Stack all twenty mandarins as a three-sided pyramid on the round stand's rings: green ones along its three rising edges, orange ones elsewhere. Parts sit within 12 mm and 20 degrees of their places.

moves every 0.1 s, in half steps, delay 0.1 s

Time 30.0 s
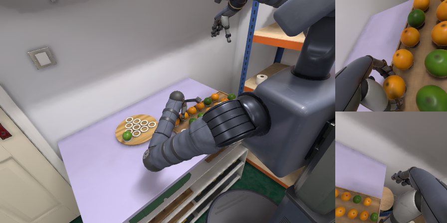C538 R559561464500600500463500593096t515488623i521606624m504606625r487607622l472604602e643542453 L510663452500600500486500401044t515482624i524423625m506423625r490460564l479461558e476635356

L485446497500506500500t501484497i499512498r500500497
L468436494500510500500r500500497l501499498
L439442487500514500500i499510499r500500497l500500498
L417458481500518500500
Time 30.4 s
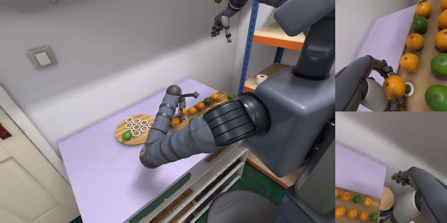C538 R559561464500600500463500593096t515488623i521606624m504606625r487607622l472604602e643542453 L505652451500600500480500402042t515482624i524424625m507425625r490460561l479461555e470629356

L402474479500520500500t501483497r500499497l500500498
L397484478500520500500
L397490478500520500500
L397496478500520500500r500499498l500499499
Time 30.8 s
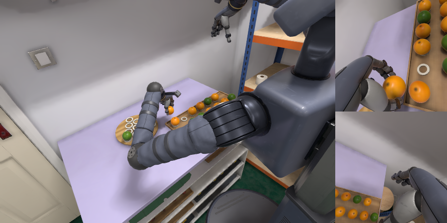C538 R559561464500600500463500593096t515488623i521606624m504606625r487607622l472604602e643542453 L484647446500600500467500406042t515482624i524424625m507425625r490459558l479461553e463621348

L397500478500520500500
L397502478500518500500
L397506478500518500500r499499499l500499499
L399510479500520500500
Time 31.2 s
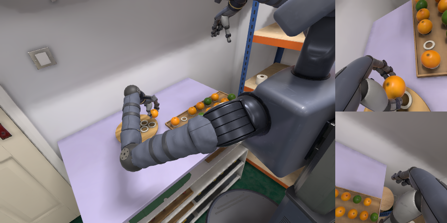C538 R559561464500600500463500593096t515488623i521606624m504606625r487607622l472604602e643542453 L465647442500600500455500411042t515482624i524425626m507425625r490459556l479460552e461617346

L399512479499520502500
L401512480499520502500
L407516482501520503500
L417518481501520503500
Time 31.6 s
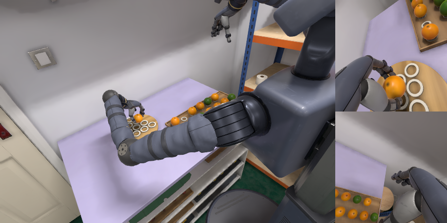C538 R559561464500600500463500593096t515488623i521606624m504606625r487607622l472604602e643542453 L440650437501600500441500419042t515482624i524425626m507425625r490458556l478459551e459613353

L436520484499518502500
L456518490499514502500
L479512496499508502500
L494502498
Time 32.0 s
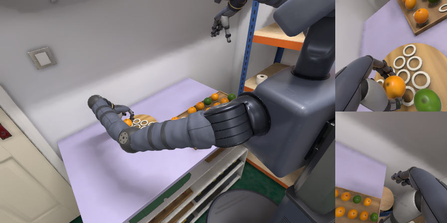C538 R559561464500600500463500593096t515488623i521606624m504606625r487607622l472604602e643542453 L428654435500600500432500426042t515482624i524425626m507425625r490458556l478459551e460609360

R501498498
hold
hold
hold
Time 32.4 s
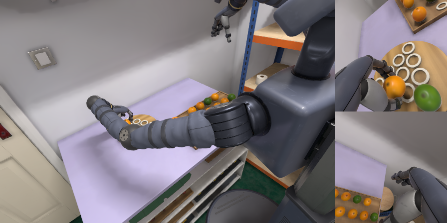C538 R559561464500600500463500593096t515488623i521606624m504606625r487607622l472604602e643542453 L428654434500600500431500427042t515482624i524425626m507425625r490458556l478459551e460608361

hold
L502500501
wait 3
L499518494
L499534490501500498500
L499538490
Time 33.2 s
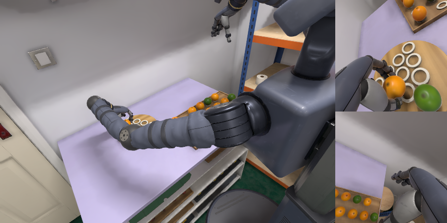C538 R559561464500600500463500593096t515488623i521606624m504606625r487607622l472604602e643542453 L428657434500600500431500427042t515482624i524425626m507425625r490458556l478459551e460610361

L500530493t501487498i499507499m500506499r500499500
L501518498t500496500i500502500m500502500
L501510498t500501500i500499500m500499500r500501500
Lt500502500i500498500m500498500r500501500
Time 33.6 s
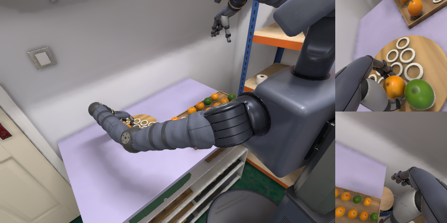C538 R559561464500600500463500593096t515488623i521606624m504606625r487607622l472604602e643542453 L428662433501600500431501427044t515483624i524424626m507424625r490457556l478459551e461612361

Lt500503500i500497500m500497500
L500496500t500503500i500496500m500496500
L500490500t500504500i500496500m500495500r500500503l500500503
L503476499m500497500r500501503l500501503
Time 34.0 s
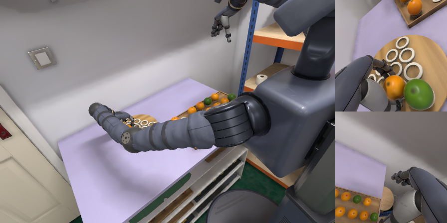C538 R559561464500600500463500593096t515488623i521606624m504606625r487607622l472604602e643542453 L428662433501600500431501427051t515486625i524420626m507421625r490458556l478459551e461611361

L509464501t500503500i500497500m500497500r500501507l501502506
L533458505500498500500t500503500i500497500m500497500l500501504
L562460507r500500503l500500503
L589466510500496500500r500500502l500500502
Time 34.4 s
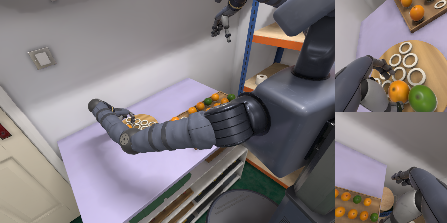C538 R559561464500600500463500593096t515488623i521606624m504606625r487607622l472604602e643542453 L430656433500600500432500427058t515490624i524417626m507417625r490460562l478461556e460611357

L602472512r500500502l501501503e497514453
L608478514501498498500
L610484515501496498500r500500502
L612490516
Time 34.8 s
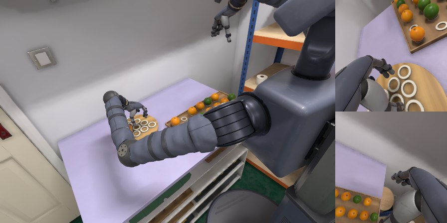C538 R559561464500600500463500593096t515488623i521606624m504606625r487607622l472604602e643542453 L454649436500600500434500425060t515491624i524416626m507416625r490460565l479461560e460616347

L610492515500496500500
L611496513
L608500514501496498500
L601508514
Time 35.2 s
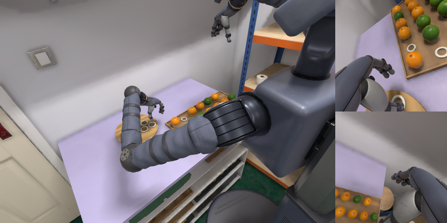C538 R559561464500600500463500593096t515488623i521606624m504606625r487607622l472604602e643542453 L478648439499600500436500423060t515491624i524416626m507416625r490460566l479461560e462620347

L591514511498496499500
L567522508
L542524506501498498500
L519516503
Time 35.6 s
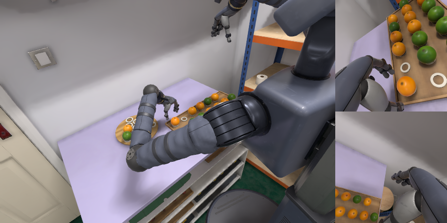C538 R559561464500600500463500593096t515488623i521606624m504606625r487607622l472604602e643542453 L495652441500600500438500422060t515491624i524416626m507416625r490460566l479461560e465624349

hold
L500500500
hold
L500504500t500499500m500501500
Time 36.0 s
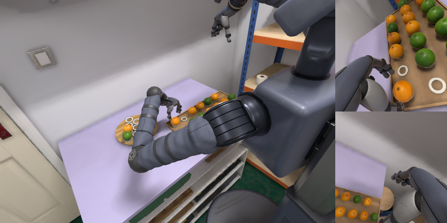C538 R559561464500600500463500593096t515488623i521606624m504606625r487607622l472604602e643542453 L496653442501600500438501421060t515491624i524416626m507416625r490460566l479461560e466625349

L498524499i500501500
L498544499499500502500t500498500i500502500m500502500
L500550500t501495500m500502500l500500499
L500542500t500497500i500502500m500503500
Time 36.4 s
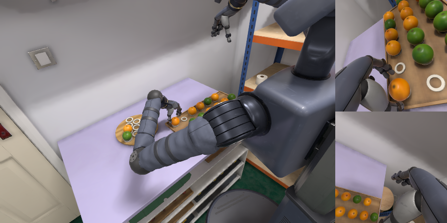C538 R559561464500600500463500593096t515488623i521606624m504606625r487607622l472604602e643542453 L496660442500600500438500421057t515489624i524417626m507417625r490460566l479461560e467627348

L501526498t500490500i500510500m500511500
L501512498t500489500i500512500m500512500
L500504500t500490500i500511500m500507500
Lt501496499i499500499m500501499r500500499
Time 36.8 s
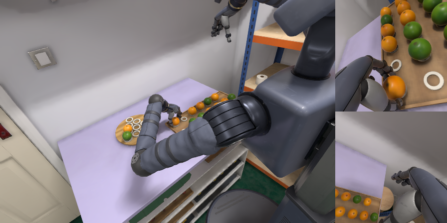C538 R559561464500600500463500593096t515488623i521606624m504606625r487607622l472604602e643542453 L496664442500600500438500421045t515484625i524424626m507424626r490460566l479461559e468628347

Lt501489498i499502499m499504498r500500497l501499498
L498498499t502484496i499504498m499506497
L498482499t501485497i499506499r500500497l501499497
L494464498500498500500t501483497i499510499m500511498r500500497
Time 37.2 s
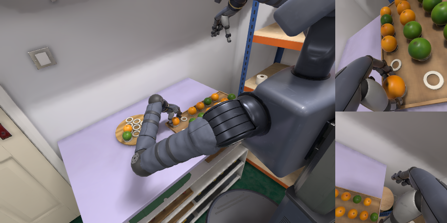C538 R559561464500600500463500593096t515488623i521606624m504606625r487607622l472604602e643542453 L496663441500600500438500422043t516481624i524423625m506423625r490460563l479460557e467628347

L469456492500490500500i499510499l500500498
L443458484500482500500r500500497l500500498
L419466478500476500500m500509498l500500498
L404476475500472500500
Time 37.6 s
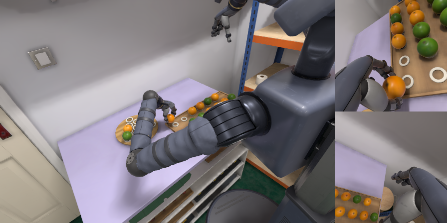C538 R559561464500600500463500593096t515488623i521606624m504606625r487607622l472604602e643542453 L485654439500600500448500415042t515482624i524425625m506425625r490460560l479460554e463623343

L398482474500470500500t500483497r500499497l500499498
L398486474500470500500
L396492473500470500500
L398498474500470500500r500499499l500499499
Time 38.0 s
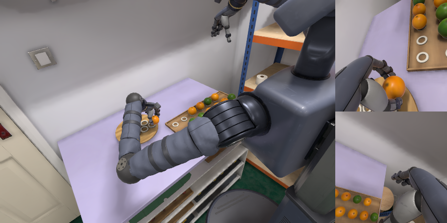C538 R559561464500600500463500593096t515488623i521606624m504606625r487607622l472604602e643542453 L463651433500600500468500405042t515482624i524425625m506425625r490459557l478459552e460616333

L404502475500470500500
L414504477499470502500
L434510483499472502500i499507499r499499499l500500499
L456514488502478501500
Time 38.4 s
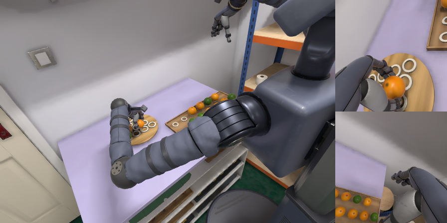C538 R559561464500600500463500593096t515488623i521606624m504606625r487607622l472604602e643542453 L444653428500600500489500401042t515482624i523425625m506425625r490458557l478458551e459613329

L478512493502488501500
hold
hold
hold
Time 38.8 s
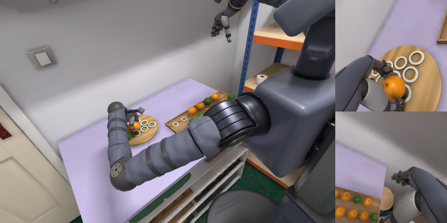C538 R559561464500600500463500593096t515488623i521606624m504606625r487607622l472604602e643542453 L442654427500600501495501400042t515482624i523425625m506425625r490457556l478459551e459613327

L497518501
L496536499497500501500
L494540498
L494530498500500500500t500487498i500506499m500507498
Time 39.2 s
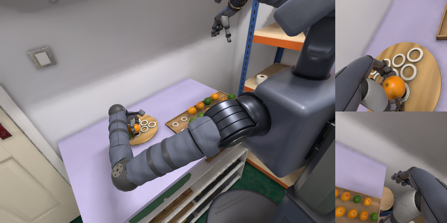C538 R559561464500600500463500593096t515488623i521606624m504606625r487607622l472604602e643542453 L441660427500600499495499400042t515482624i523425625m506425625r490457556l478459551e460615328

L497518501t500496500i500502500m500502500
L500508500t500501500i500499500m500499500
Lt500502500i500497500m500498500
Lt500502500i500496500m500497500
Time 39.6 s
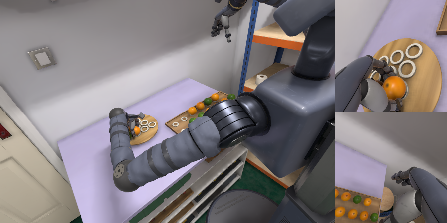C538 R559561464500600500463500593096t515488623i521606624m504606625r487607622l472604602e643542453 L440663427500600500495500400046t514484624i524423626m506423626r490457556l478459551e460616328

L500496500t500503500i500496500m500496500
L500490500t500504500i500496500m500495500r500500503l501501504
L502478501m500497500r500501504l500501503
L509466504r500502507l501502506
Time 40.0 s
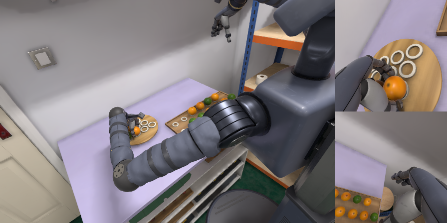C538 R559561464500600500463500593096t515488623i521606624m504606625r487607622l472604602e643542453 L440661427500600500495500400055t514488624i524418626m506418626r490458559l478459553e460615328

L532462514t501500500r500501504l500501503
L558466524500498500500t501503500i500497500m500497500r500499503l500500503
L581476534r500500502l500500502
L592480539500498500500
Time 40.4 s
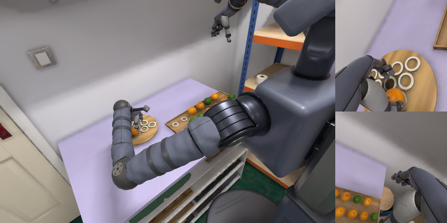C538 R559561464500600500463500593096t515488623i521606624m504606625r487607622l472604602e643542453 L451654432500600500496500400059t515490624i524416626m506416626r490458563l478460557e459615330

L598486540500498500500t500501500r500500502
L598488540500496500500r500500502l501500501
L598492540l501500501
L597494542500498500500r500501501
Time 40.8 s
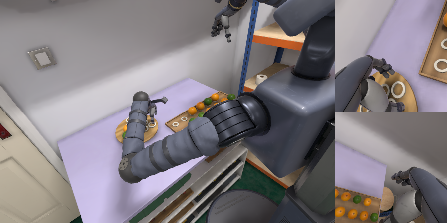C538 R559561464500600500463500593096t515488623i521606624m504606625r487607622l472604602e643542453 L472651441499600500498500400061t515491624i524415626m506415626r490459566l479461559e462621340

L597496542500498500500
L598496540500496500500
L598498540
L598500540500498500500
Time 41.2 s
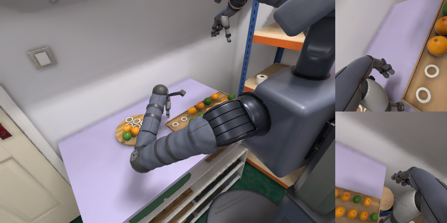C538 R559561464500600500463500593096t515488623i521606624m504606625r487607622l472604602e643542453 L493650449499600500500500400061t515491624i524415626m506415626r490460566l479461559e469628354

L598502540500498500500
L596504539500498500500
L590506538500498500500
L581508534501496498500
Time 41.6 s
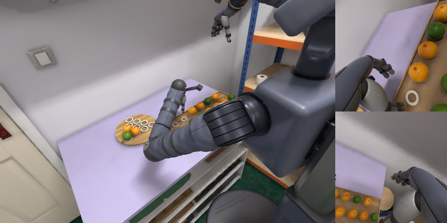C538 R559561464500600500463500593096t515488623i521606624m504606625r487607622l472604602e643542453 L513651458499600499502499400061t515491624i524415626m506415626r490460566l479461559e479633368

L562512526
L544514517500498500500
L523508508
hold
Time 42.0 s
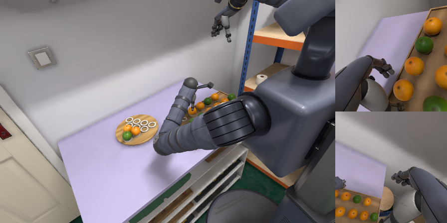C538 R559561464500600500463500593096t515488623i521606624m504606625r487607622l472604602e643542453 L523654462500600499503499400061t515491624i524415626m506415626r490460566l479461559e485636374

hold
hold
hold
L498522499t500499500m500501500
